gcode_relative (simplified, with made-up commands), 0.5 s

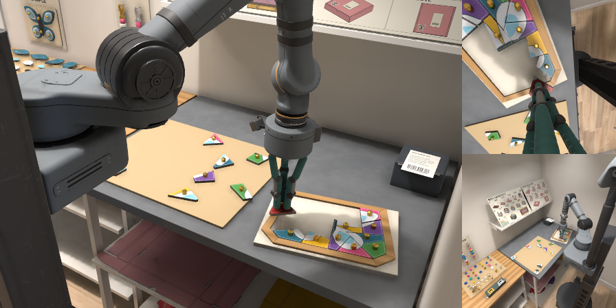R 401 -270 73, -1 2 -100, -87 -49 0, 11. Base. Camera -350 -589 666, 74 45 -50, 52 -85 1

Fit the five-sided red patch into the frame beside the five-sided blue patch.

G91 G1 X-2.9 Y-9.6 Z-23.8 A-0.1 B-0.1 C-3.3 S0.0
